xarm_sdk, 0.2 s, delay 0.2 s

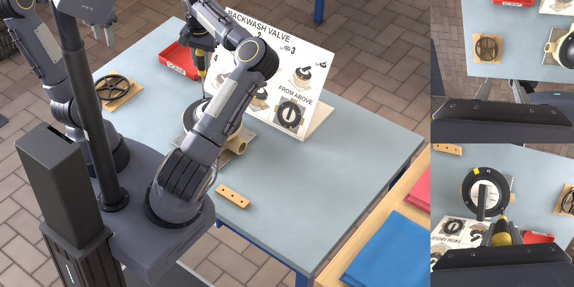R 461 97 258, 0 1 -100, -27 96 1, 29. L 326 376 308, 0 0 -100, -1 -100 0, 46. Base. Camera -645 -980 1540, 50 47 -73, 65 -76 -5
right.set_servo_cartesian([460.7, 96.6, 257.8, 179.6, -0.1, -164.3])
right.set_gripper_position(223)
left.set_servo_cartesian([326.1, 376.1, 307.6, 179.9, 0.1, -0.3])
left.set_gripper_position(359)
base.move(0.0, 0.0, 0.0)

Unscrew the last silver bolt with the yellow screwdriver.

right.set_servo_cartesian([459.6, 94.2, 258.6, 179.7, 0.0, -217.5])
right.set_gripper_position(0)
left.set_servo_cartesian([325.7, 376.0, 307.9, 180.0, 0.0, -0.3])
base.move(-0.1, 0.1, 0.0)
